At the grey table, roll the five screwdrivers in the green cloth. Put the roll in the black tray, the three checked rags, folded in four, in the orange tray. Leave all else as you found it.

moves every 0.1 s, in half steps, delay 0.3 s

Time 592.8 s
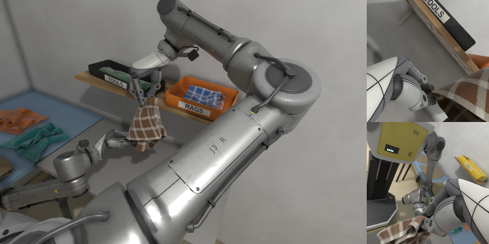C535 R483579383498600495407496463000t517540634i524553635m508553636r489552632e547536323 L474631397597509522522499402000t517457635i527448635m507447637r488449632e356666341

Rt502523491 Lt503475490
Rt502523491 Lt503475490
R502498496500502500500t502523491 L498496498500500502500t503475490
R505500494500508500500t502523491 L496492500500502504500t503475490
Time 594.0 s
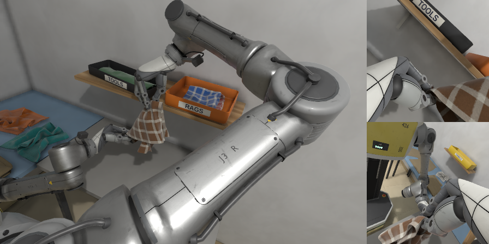C535 R488581380498600496401497486000t517540634i524553635m508553636r489552632e552534314 L471626398596521521521500402000t517457635i527448635m507447637r488449632e355662350

R515506487500524500500t502523492 L488476503499500512500t503475490
R515508489500524498500t502523491 L488474501499500512500t503475490
R515510489500524498500t502522491 L486474503497500514500t503475490
R515510489500524498500t502522491 L486472503497500514500t503475490
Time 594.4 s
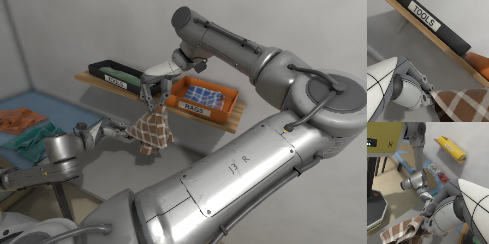C535 R492582378497600496400497502000t517541635i524553635m508553636r489552632e557534306 L469623399594528520521500402000t517457635i527448635m507447637r488449632e355658357

R515510489500524498500t502522491e509492471 L486472501497500512500t503475490e506474541
R513512487498524500500t502522491 L486472501497500512500t503475490
R513514487500524500500t502522491 L486470503497500514500t503475490
R513516489500524498500t502522491 L488468503497500516500t503475490
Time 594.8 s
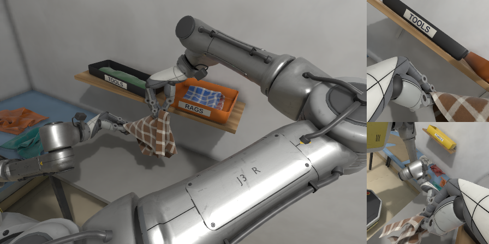C535 R495585377498600496402499519000t517541634i524553635m508553636r489552632e559533299 L466618400591537520521500402000t517457635i527448635m507447637r488449632e357653364

R513516489500526498500t502522491 L490466501496500518500t503475490
R511516489500526498500t502523491 L490466499496500520500t503475490
R511516491500526498500t502523492 L492466499496498522500t503475490
R511516491500528498500t502522492 L494464499494498522500t503475490e542452548
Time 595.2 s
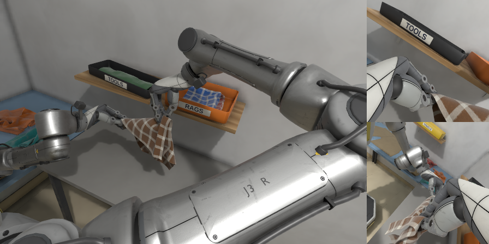C535 R498588375498600495407499536000t517540634i524553635m508553636r489552632e561532292 L464612400586547518521500402000t517457635i527448635m507447637r488449632e360648373

R509516491500528498500t502522491 L496464498494498522500t503475490e544450546
R507518491500528500500t502522491 L496464498494498522500t503475490e545452542
R507520491500526500500t502522491 L498464496496498520500t503475490e547448540
R507518493500526498500t502522491 L504462496496500520500t503475490e505390577
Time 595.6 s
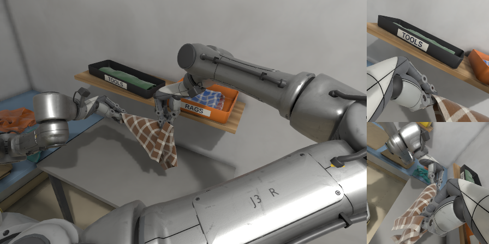C535 R501592373498600496416501554000t517541635i524553635m508553636r489552632e563531286 L462606400578560517522500402000t517457635i527448635m507447637r488449632e369638382

R507518493500528498500t502522491e497490486 L504464496494498522500t503475490e471336600
R503518494500528498500t502522491 L500464500494498522500t503475490e466316589
R503518494500528498500t502523491 L498464498494498522500t503475490e483336561
R503518492500528498500t502523491 L502462496494498522500t503475490e496354542
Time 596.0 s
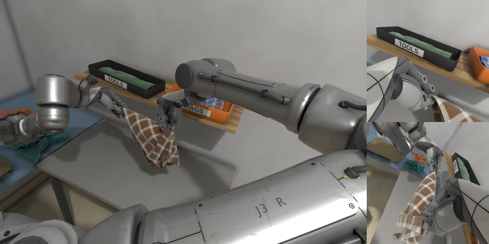C535 R503596372497600495428501569000t517540634i524553635m508553636r489552632e563530282 L463600400569571516523500403000t517457635i527448635m507447636r488449632e372617396

R505518492500528498500t502522491 L506460495494498522500t503475490e504370528
R505520492500526498500t502522491 L506462495492500521500t503475490e513384515
R503516494500522498500t502522491 L504468496494500518500t503475490e513412507
R501512494500518498500t502523491 L502476496495500512500t503475490e510436505
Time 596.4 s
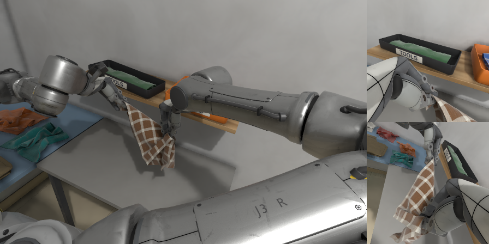C535 R504600371498600496443502582000t517540634i524553635m508553636r489552632e563529279 L464593399557581515525500403000t517457635i527448635m507447636r488449632e371587406

R498506496t502523491 L500486498497500508500t503475490
R496502498500504500500t502523491 Lt503475490
Rt502522491 L496498498500500500500t503475490
Rt502522491 Lt503475490
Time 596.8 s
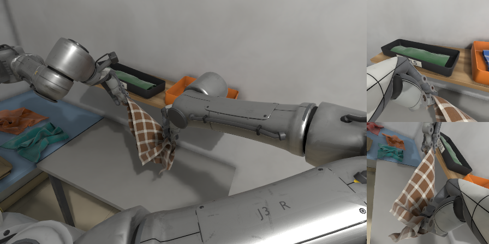C535 R505603370498600496453503588000t517540634i524553635m508553636r489552632e564530278 L465589399548587513526500403000t517457635i527448635m507447636r488449632e373572407

Rt502523491 Lt503475490
Rt502523491 Lt503475490
Rt502523491 Lt503475490
Rt502522491 Lt503475490
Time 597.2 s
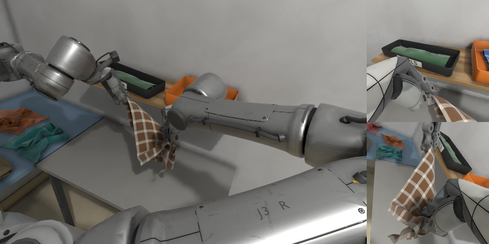C535 R504603370498600496454503589000t517540634i524553635m508553636r489552632e564530278 L464589399548587513526500403000t517457635i527448635m507447636r488449632e373572407

Rt502522491 Lt503475490
Rt502523491 Lt503475490
Rt502523491 Lt503475490
Rt502523491 Lt503475490
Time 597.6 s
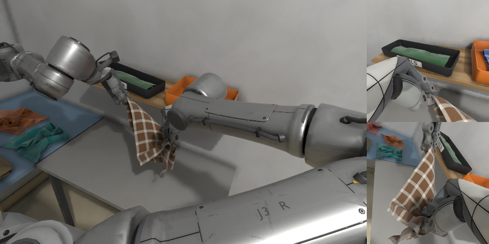C535 R504603370498600496454503589000t517540634i524553635m508553636r489552632e564530278 L464589399548587513526500403000t517457635i527448635m507447636r488449632e373572407

Rt502522491 Lt503475490
Rt502522491 Lt503475490
Rt502523491 Lt503475490
Rt502523491 Lt503475490
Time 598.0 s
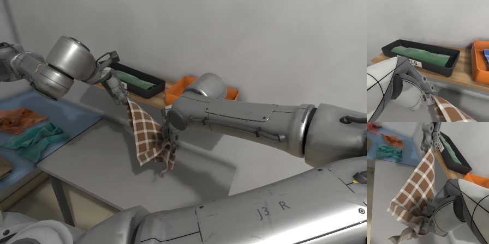C535 R504603370498600496454503589000t517540634i524553635m508553636r489552632e564530278 L464589399548587513526500403000t517457635i527448635m507447636r488449632e373573407

Rt502523491 Lt503475490
Rt502522491 Lt503475490
Rt502522491 Lt503475490
Rt502523491 Lt503475490
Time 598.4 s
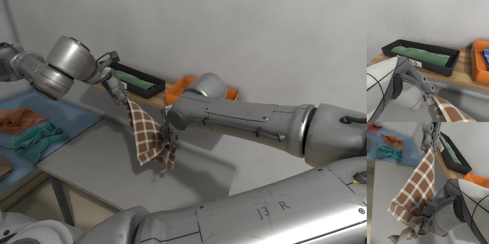C535 R504603370498600496454503589000t517540634i524553635m508553636r489552632e564530278 L464589399548587513526500403000t517457635i527448635m507447636r488449632e373573407

Rt502523491 Lt503475490
Rt502523491 Lt503475490
Rt502522491 Lt503475490
Rt502522491 Lt503475490
Rt502523491 Lt503475490
Rt502522491 Lt503475490
R498500498t501517494i499491497m498497497r500504500 Lt503475490
R498502500500502500500t499500498i501508501m499511500r500516501 Lt503475490
R498506504498504500500t497484500i501523501m499520500r500529502 Lt503475490
R497508506498506498500t497480500i501527500m500524500r500521500 Lt503475490
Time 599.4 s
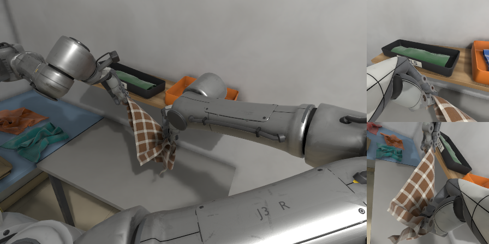C535 R504603370498600496454503589000t517540634i525553635m507554636r489552632e564530278 L464589399548587513526500403000t517457635i527448635m507447636r488449632e373573407

R495508506500506498500t497482501i499522499m500517499r500510498 Lt503475490
R494506505500506500500t499492500i499510498m500509499r500505498 Lt503475490
R495506506500506500500 Lt503475490
R497508506500506500500 Lt503475490
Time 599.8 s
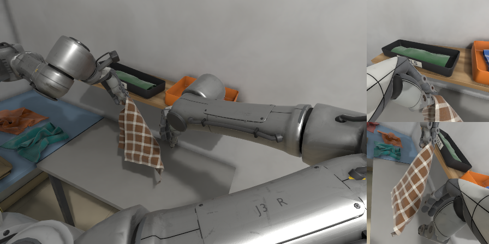C535 R505605371498600495457504590039t514523634i526578636m507578636r489577632e564530280 L464589399548587513526500403000t517457635i527448635m507447636r488449632e373572407

R495508506500506500500 Lt503475490
R495508506500506500500 Lt503475490
R495508508 Lt503475490
R495508506500504498500 Lt503475490
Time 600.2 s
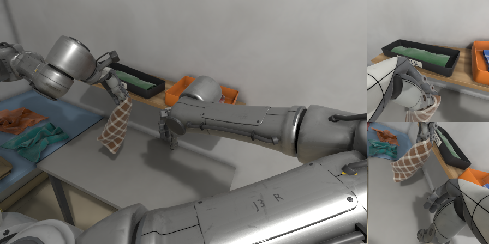C535 R504607373498600495461504592044t514520634i525581635m507581635r489581631e564531282 L464588399548587513526500403000t517457635i527448635m507447636r488449632e373572407

R495508506500506498500 Lt503475490
R497508506500506500500 Lt503475490
R497506506500506500500 Lt503475490
R498504504 Lt503475490
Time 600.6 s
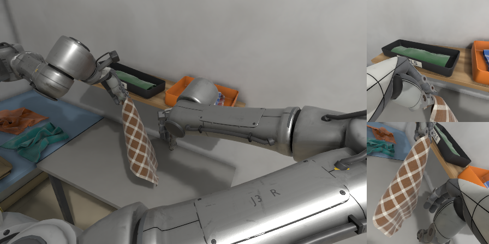C535 R504609375498600495464504593044t514520634i525581635m507581635r489581631e564532284 L464589399548587513526500403000t517457635i527448635m507447636r488449632e373572407

Lt503475490
Lt503475490
Lt503475490
Lt503475490
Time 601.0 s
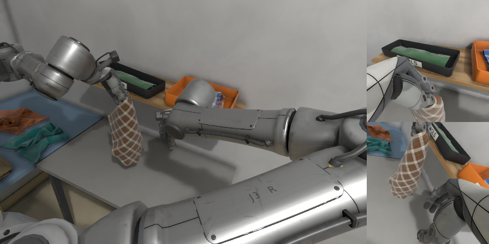C535 R504610376498600494467505594044t514520634i525581635m507581635r489581631e564533285 L464589399548587513526500403000t517457635i527448635m507447636r488449632e373572407

Lt503475490
Lt503475490
R498498500500502500500 Lt503475490
R502500500500504500500 L498496498500500502500t503475490e500492500
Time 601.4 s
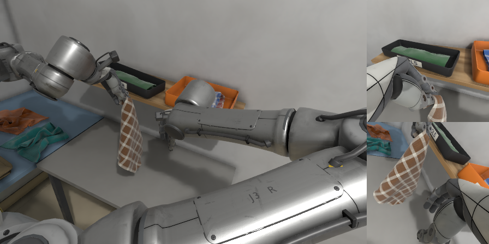C535 R504610376498600495467504594044t514520634i525581635m507581635r489581631e564533285 L464588399548587513526500403000t517457635i527448635m507447636r488449632e373572407

R508504499500508500500 L500494498498500504500t503475490e498474500
R516506499502514498500 L502494500495498508500t503475490e502468500
R524510500502518498500 L502492500495498512500t503475490e508466499
R528510502500520498500 L504492498495498514500t503475490e510462499
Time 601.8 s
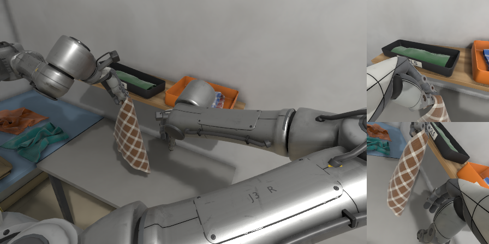C535 R505611376498600495469505595044t514520634i525581635m507581635r489581631e564534285 L465588399547587512526500403000t517457635i527448635m507447636r488449632e373570407

R528510502500520498500 L504490498495500512500t503475490e508460497
R528510502502520498500 L502492500495500512500t503475490e510462495
R526512502502520498500 L502492500495498512500t503475490e510462495
R520512502502520502500 L502492500495498512500t503475490e513462493
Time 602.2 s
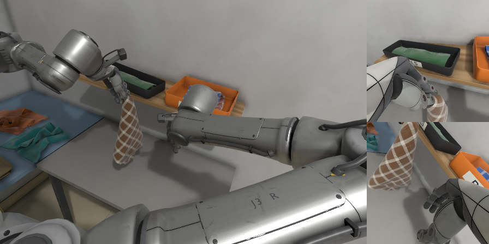C535 R511613377498600495483504598044t514520634i525581635m507581635r489581631e565536284 L466587399540591509527498404000t517457635i527448635m507447636r488449632e375562406

R512514503505520506500 L502492498495498512500t503475490e513464493
R501514506509520511500 L502490498495500512500t503475490e517466491
R489514507511520515500 L504490498495500514500t503475490e515468493
R483514509513518517500 L504490500495498514500t503475490e517466491
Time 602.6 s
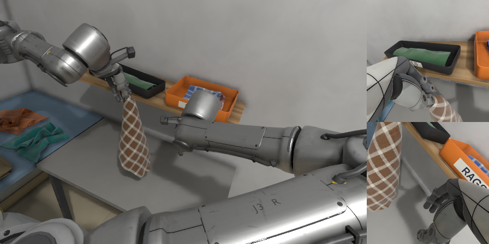C535 R515616378496600498497502600044t514520634i525581635m507581635r489581631e567539282 L466586399532595507528497404000t517457635i527448635m507447636r488449632e378554405

R483514507515518517500 L502492500495498512500t503475490e517466489
R483514507515518517500 L502494498493498511500t503475490e513468491
R484512505514518519500 L502492498493500511500t503475490e515470489
R483512507514518519500 L502492500495500512500t503475490e515470489
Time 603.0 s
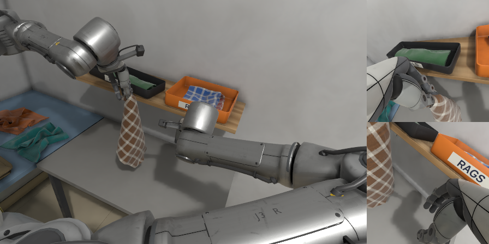C535 R513619380484598509513493599044t514520634i525581635m507581635r489581631e569546281 L467585399522598503530496405000t517457635i527448635m507447636r488449632e381547403

R486512505514518519500 L502492500495498512500t503475490e517472489
R486510503515518517500 L502492500495498512500t503475490e519472488
R486510503515518517500 L502492500495498512500t503475490e519474488
R486510503512518519500 L502492500495500514500t503475490e521474486
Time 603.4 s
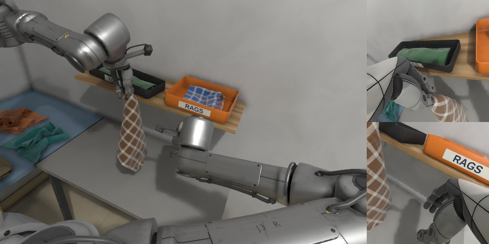C535 R510621382474595520525487596044t514520634i525581635m507581635r489581631e571555280 L468584399514599499530495405000t517457635i527448635m507447636r488449632e384540401

R486510501512518519500 L502490500495500512500t503475490e521474486
R486510499514518519500 L502492500495498512500t503475490e521476486
R486508499515520517500 L502492500495498512500t503475490e523476486
R486508499515520517500 L502494498497498510500t503475490e521478486
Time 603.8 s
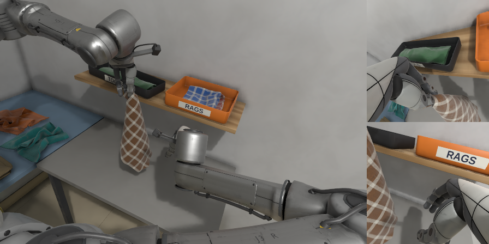C535 R507624383466588532539482590044t514520634i525581635m507581635r489581631e573565280 L469583399505600495532494405000t517457635i527448635m507447636r488449632e388534398

R486508497514518519500 L500496498497500508500t503475490e515480487
R486508495512518519500 L498496500t503475490e511490493
R487508493513518517500 L498496500t503475490e506496497
R487508493515518517500 Lt503475490
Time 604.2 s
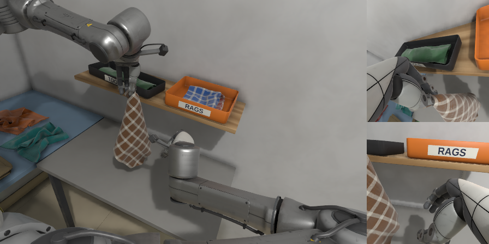C535 R505625383460579546554479582044t514520634i525581635m507581635r489581631e573575279 L469582399498600492533494406000t517457635i527448635m507447636r488449632e391529395

R487508491514518519500 Lt503475490
R487508489512518519500 Lt503475490
R487508487513518517500e494550499 Lt503475490
R489510487515518517500e490552501 Lt503475490
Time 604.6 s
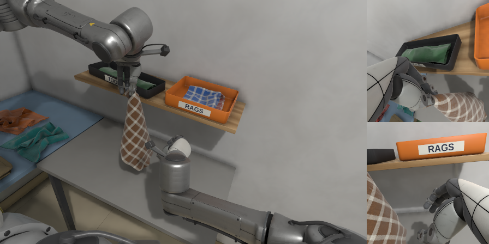C535 R503626383457569559567480572044t514520634i525581635m507581635r489581631e573586278 L470582400497600492533494406000t517457635i527448635m507447636r488449632e391528394

R487510485515520517500e486568497 Lt503475490
R487510483514520519500e481584488 Lt503475490
R486510481512518519500e473592482 Lt503475490
R488512481513518517500e468596477 Lt503475490
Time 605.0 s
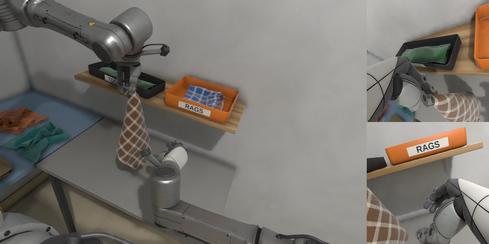C535 R501628381458557570578483561044t514520634i525581635m507581635r489581631e571597278 L470582400497600492533494406000t517457635i527448635m507447636r488449632e391528394

R486510479515518517500e462598475 Lt503475490
R486512477515518517500e456598470 Lt503475490
R484514475515518517500e449598467 Lt503475490
R484514473515520517500e441596463 Lt503475490
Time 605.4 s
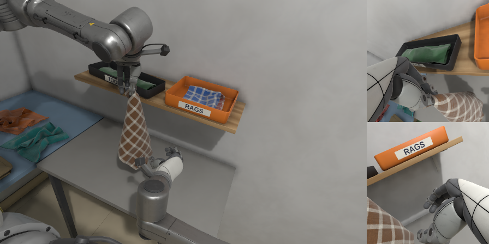C535 R499630377461545581587489548044t514520634i525581635m507581635r489581631e565616273 L470582400497600492533494406000t517457635i527448635m507447636r488449632e391528394

R484514473514520519500e435594458 Lt503475490
R486512475513516517500e441576461 Lt503475490
R488510481509512511500e452556470 Lt503475490
R493506489506506505500e471530483 Lt503475490
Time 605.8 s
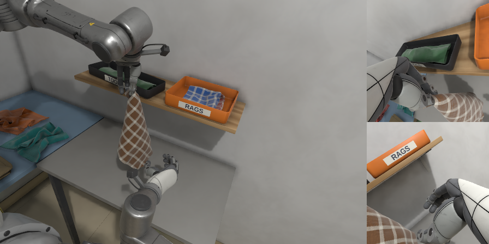C535 R496633371468530590594498534044t514520634i525581635m507581635r489581631e553636265 L470582400497600492533494406000t517457635i527448635m507447636r488449632e391528394

R496502496502502502500 Lt503475490
Lt503475490
Lt503475490
Lt503475490
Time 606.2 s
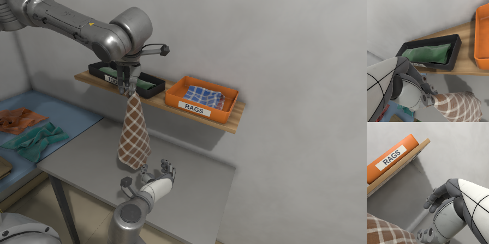C535 R496634370471526592595500530044t514520634i525581635m507581635r489581631e546644261 L470582400497600492533494406000t517457635i527448635m507447636r488449632e391528394

Lt503475490
R496498500 Lt503475490
L494498499t503475490
R496498500 Lt503475490
R496498500 L494498499t503475490
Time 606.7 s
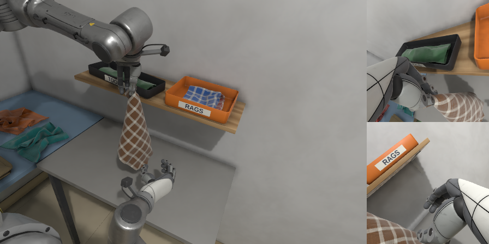C535 R496634370471526592595500530044t514520634i525581635m507581635r489581631e546644261 L470582400497600492533494406000t517457635i527448635m507447636r488449632e391528394

Lt503475490
Lt503475490
Lt503475490
Lt503475490
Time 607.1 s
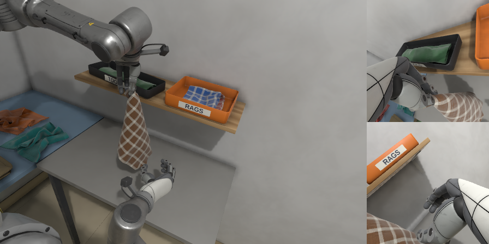C535 R495634370471526592595500530044t514520634i525581635m507581635r489581631e546644261 L469582400497600492533494406000t517457635i527448635m507447636r488449632e391528394

Lt503475490
Rt500497500i500503501m500503500r500503500 L496498498500502500500t503475490
R498500498500498500500t499494500i500507501m500507500r500507500e495504492 L496498498500510500500t503475490e494494499
R498500498500496500500t499491500i500509500m500509500r500510500e493506483 L498498498500518498500t503475490e484486497
R496502496502494500500t498490500i500510500m500510500r500511500e494504477 L498496498500528498500t503475490e476478494
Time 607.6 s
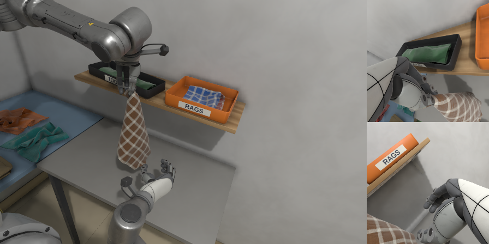C535 R495634370471526592595500530045t514520634i525581635m507581635r489581631e546644261 L469582400497600492533494406000t517457635i527448635m507447636r488449632e391528394

R496502496502492500500t498489500i500511500m500511500r500511500e498500476 L496496498500534498500t503475490e470476493
R498504496502492500500t499492500e498500476 L496496500498536498500t503475490e468482495
R498502496502492500500r500504500e498500476 L498498500498536496500t503475490
R498502498502492502500e498500478 L498498500498536496500t503475490
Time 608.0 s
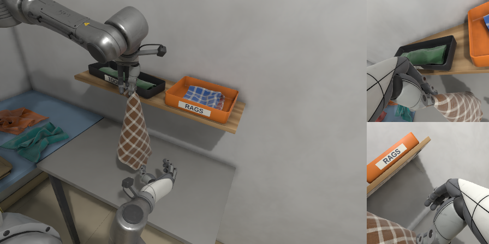C535 R495634370468525591594500533066t512510634i525592636m507592635r488593631e545645256 L469582400496600493518493402000t517457635i527448635m507447636r488449632e386524393

R498502498502492502500e498500478 L498498500500536496500t503475490
R498504496502492500500e496500478 L498498500500536498500t503475490
R498504496502492500500e496500478 L498498498498536498500t503475490
R498502496502492500500e496500480 L498498498498534496500t503475490e470530517
